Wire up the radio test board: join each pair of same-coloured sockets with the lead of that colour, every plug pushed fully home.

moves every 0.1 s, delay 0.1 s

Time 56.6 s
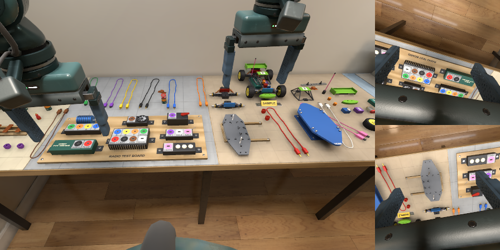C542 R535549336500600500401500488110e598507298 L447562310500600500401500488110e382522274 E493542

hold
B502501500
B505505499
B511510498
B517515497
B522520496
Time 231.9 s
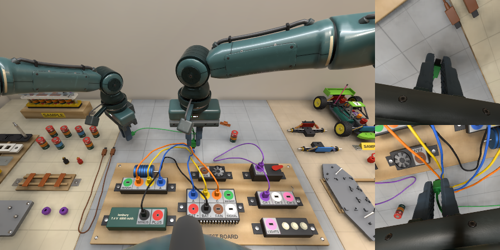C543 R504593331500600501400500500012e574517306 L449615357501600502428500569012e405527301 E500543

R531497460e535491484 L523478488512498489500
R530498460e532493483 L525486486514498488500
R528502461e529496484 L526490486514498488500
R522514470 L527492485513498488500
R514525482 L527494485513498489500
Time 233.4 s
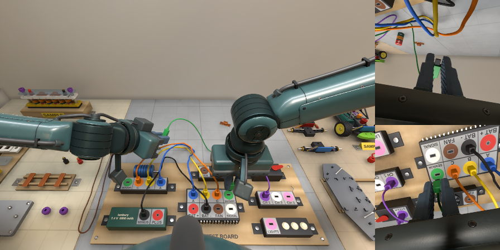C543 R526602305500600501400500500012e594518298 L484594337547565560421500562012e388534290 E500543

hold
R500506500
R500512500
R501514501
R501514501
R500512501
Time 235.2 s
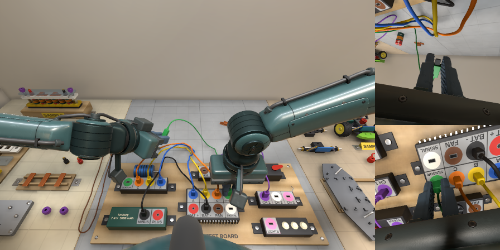C543 R526611305500600501400500500012e592522301 L484594337547565560421500562012e388534290 E500543

hold
R500504500
R500500500
R500499500 L500500500
hold
hold
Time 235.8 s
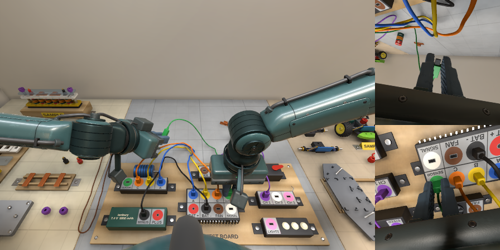C543 R526611305500600500400500500012e593522300 L484594337547565560421500562012e388534290 E500543

hold
R500499500500500500510
R500499500500500500508
hold
hold
R500497500
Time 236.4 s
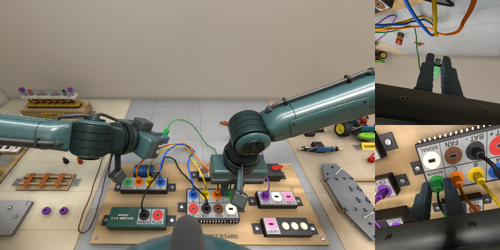C543 R526611305500600500400500500020e593522300 L484594337547565560421500562012e388534290 E500543

R500485500
R499471500499501500500
R496463502495505502500
R492462506491509503500e505485493
R485469515488511504500
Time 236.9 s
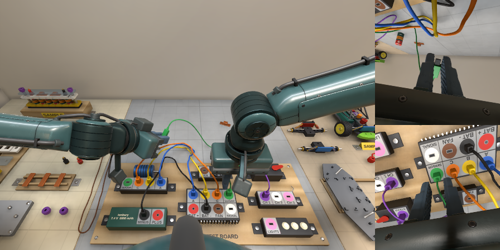C543 R525600305499600497400499503020e595518298 L484594337547565560421500562012e388534290 E500543

R478477523487512504506
R474482528487512505500
R472483531487512505500
R472484531487512504500
R471484531487513504500
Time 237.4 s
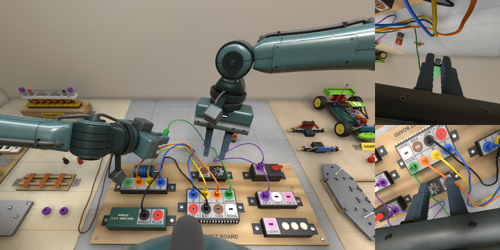C543 R514586318487596475404494526026e587518302 L484594337547565560421500562012e388534290 E500543

R471483532487513505500
R471483532487513505500
R471484531488513505500e462508510
R471487529488512505500
R470499520489511504500
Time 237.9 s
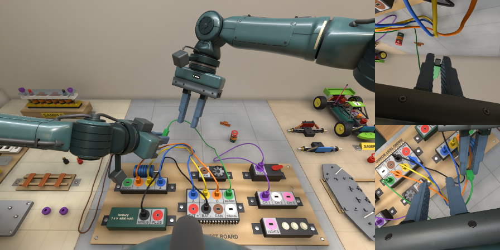C543 R498577335471585456413496550026e569524309 L484594337547565560421500562012e388534290 E500543

R471512509491510503500
R479518500495506502500
R488518494498503501500
R496511495
hold
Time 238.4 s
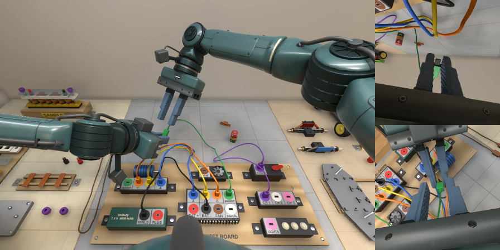C543 R485582339461577449421500561026e556533311 L484594337547565560421500562012e388534290 E500543

R500500500
hold
R500501500
R501510501
R502519502
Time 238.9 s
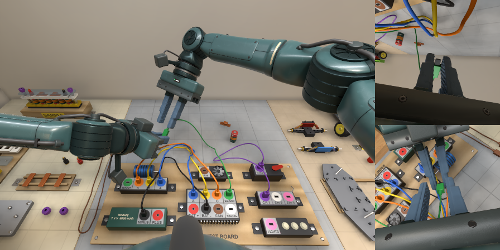C543 R485583339460577450421500562026e556534311 L484594337547565560421500562012e388534290 E500543

R500519500
R498515498
R498509498
hold
hold
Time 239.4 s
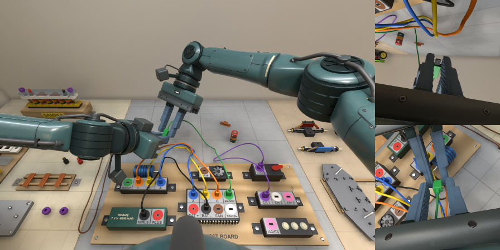C543 R485591339460577450421500562026e556538311 L484594337547565560421500562012e388534290 E500543

R500500500500500500474
hold
hold
hold
hold
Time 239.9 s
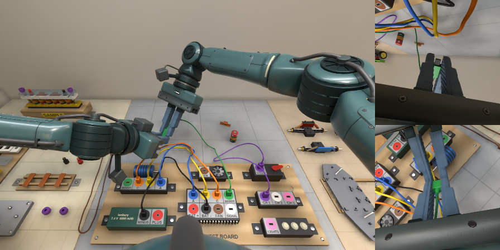C543 R485591339460577450421500562012e556538311 L484594337547565560421500562012e388534290 E500543

hold
L500500500501500500513
hold
hold
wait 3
R501497502503497499500 L489497494499505501500
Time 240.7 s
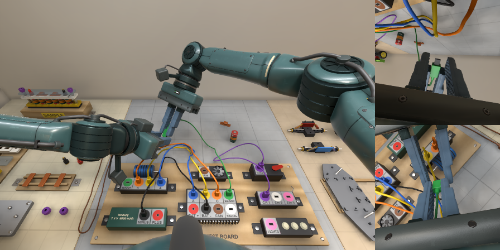C543 R485591339460577450421500562012e556538311 L484594337547564560421500562025e388535290 E500543

R502494504506495498500e495489500 L478495488499510503500
R499495501506494498500e494487499 L477496491499512505500
R497499497505495498500e496493500 L483499499499513506500e494474487
R496502496505495498500 L485501504499514505500
R495501495505496499500 L485501503498514505500
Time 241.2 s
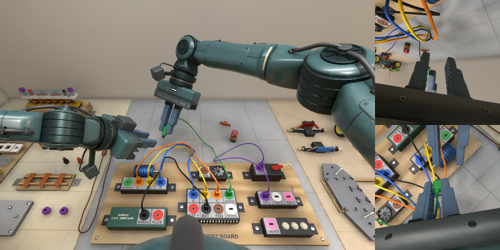C543 R484589339467582454416498554012e554534311 L475593334553569549435495576025e381526281 E500543

R494500495505496499500 L485501502498514505500
R496500496504496499500 L485501504500512505500e512468499
R496501496503496499500 L486501506500510505500e502490497
R496501496503497498500 L488502504499509505500e491511495
R496501496503497498500 L489501503499510504500e487520494
